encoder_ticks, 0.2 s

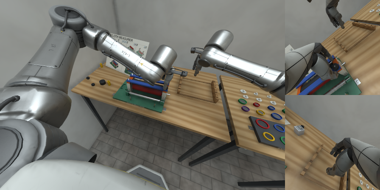R joints 78 43 -65 96 53 -81 70, 758 -98 183, 0 0 -100, 100 0 0, 50, tips 13 18 134, 25 84 135, 6 84 135, -11 84 131. L joints 97 52 -95 130 53 -73 103, 584 48 162, 0 -1 -100, -100 10 0, 26, tips 14 -21 135, 16 -80 135, 7 -47 80, -11 -44 71. Torso joints 694. Base. Camera 132 28 542, 63 24 -73, 35 -94 0
2933,2534,1305,3144,2647,1131,2843,50,13,18,134,25,84,135,6,84,135,-11,84,131,3153,2641,971,3531,2654,1222,3223,26,14,-21,135,16,-80,135,7,-47,80,-11,-44,71,694,0,0,2048

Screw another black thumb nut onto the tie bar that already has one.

2934,2534,1305,3144,2647,1131,2843,50,13,17,134,25,83,135,6,84,135,-11,84,131,3143,2639,967,3522,2643,1227,3220,25,14,-21,135,16,-80,135,7,-47,79,-11,-44,72,694,0,0,2048
